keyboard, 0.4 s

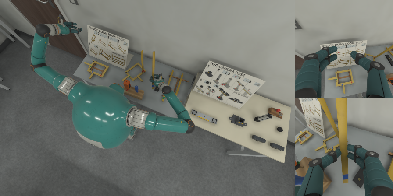R 62 1130 589, -38 54 75, 92 21 32, 11, tips 0 -14 144, 12 14 146, -12 14 146. L -479 802 799, 47 57 67, 82 0 -57, 33, tips 0 26 145, 12 -24 147, -12 -24 147. Base. Camera 1295, 1 94 33, 100 -1 0

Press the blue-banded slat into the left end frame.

R> a67 r8 w27 i14 q7 j3 x11
